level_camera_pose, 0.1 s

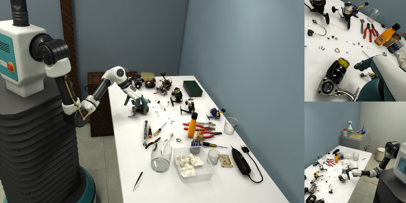R -35 810 1247, 1 100 4, 97 0 -23, 96, tips 15 -13 123, 23 101 126, 6 106 125, -10 40 71, -22 39 63. Camera 877, 4 53 85, 100 -8 0
R491702562501600504597500477096t500500500i500500500m500500500r500500500l500500500

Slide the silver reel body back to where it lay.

R491703562501600504597500477092t500508501i501495499m500491500r500501496l501500496
